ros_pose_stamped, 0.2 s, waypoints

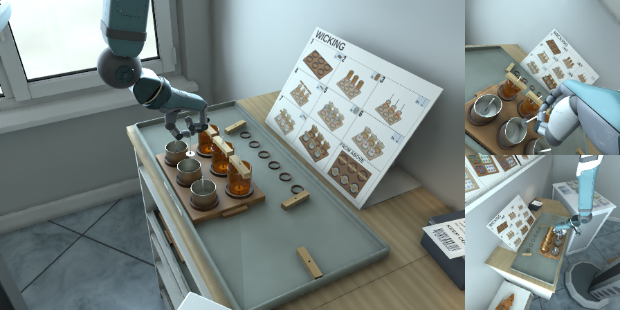R 435 151 141, 8 3 -100, 94 34 9, 0, tips 17 38 106, 19 51 108, 7 44 66. Camera 426 -598 627, 11 81 -58, 99 -13 0
pose: {position: {x: 0.4354, y: 0.1507, z: 0.1408}, orientation: {x: 0.575, y: 0.817, z: 0.035, w: 0.025}}
gripper: {position: 0.0000}
thumb: {thumb_x: 0.0174, thumb_y: 0.0378, thumb_z: 0.1062}
index: {index_x: 0.0191, index_y: 0.0515, index_z: 0.1078}
middle: {middle_x: 0.0067, middle_y: 0.0439, middle_z: 0.0663}

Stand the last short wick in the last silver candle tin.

pose: {position: {x: 0.4291, y: 0.1487, z: 0.1197}, orientation: {x: 0.575, y: 0.817, z: 0.034, w: 0.025}}
thumb: {thumb_x: 0.0177, thumb_y: 0.0404, thumb_z: 0.1051}
index: {index_x: 0.0192, index_y: 0.0488, index_z: 0.1063}
middle: {middle_x: 0.0067, middle_y: 0.0439, middle_z: 0.0671}
